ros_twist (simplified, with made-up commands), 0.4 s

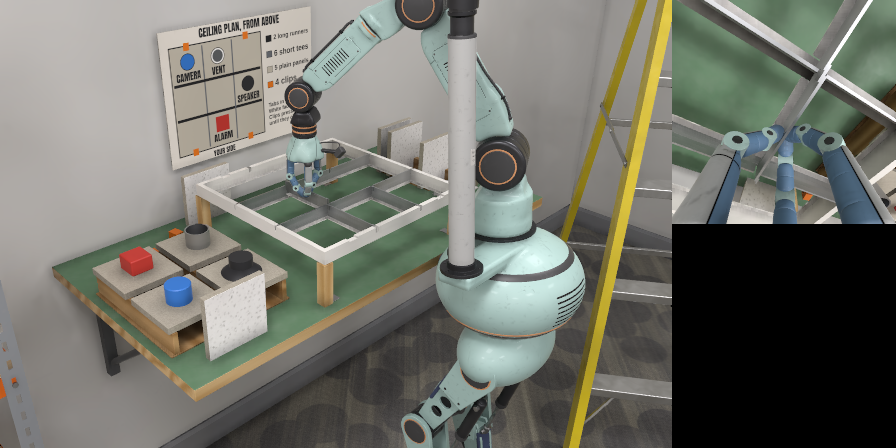R 399 210 145, -1 0 -100, 2 100 0, 0, tips 0 -8 146, 6 5 144, -4 5 145. Base. Camera -790 1264 891, 63 -62 -47, -70 -72 0

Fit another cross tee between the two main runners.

twist: {linear: {x: 0.001, y: 0.001, z: -0.032}, angular: {x: 0.00, y: 0.00, z: 0.00}}
gripper: {position: 0.040}
thumb: {thumb_x: 0.000, thumb_y: 0.000, thumb_z: 0.000}
index: {index_x: 0.000, index_y: 0.000, index_z: 0.000}
middle: {middle_x: 0.000, middle_y: 0.000, middle_z: 0.000}
cmd_vel: {linear: {x: 0.000, y: 0.000}, angular: {z: 0.000}}
